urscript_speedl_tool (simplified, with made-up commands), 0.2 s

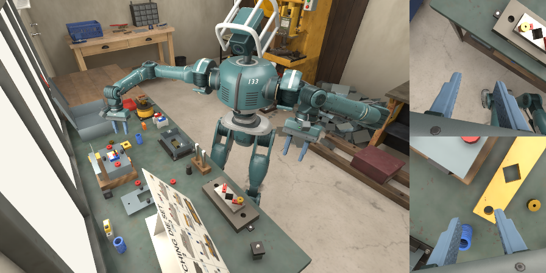R -447 665 926, -2 99 -10, -98 0 19, 44. L 296 537 583, -18 95 -24, -80 0 60, 44. Base. Camera 788, -2 61 79, 100 3 0

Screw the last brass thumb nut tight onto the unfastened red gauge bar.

right: speedl(in_tool([-0.050, 0.197, 0.108, 0.03, -0.15, -0.07]), a=5)
right: rq_move(153)
left: speedl(in_tool([0.000, 0.000, 0.000, 0.00, 0.00, 0.00]), a=5)
left: rq_move(154)
set_base([0.000, 0.000, 0.00])
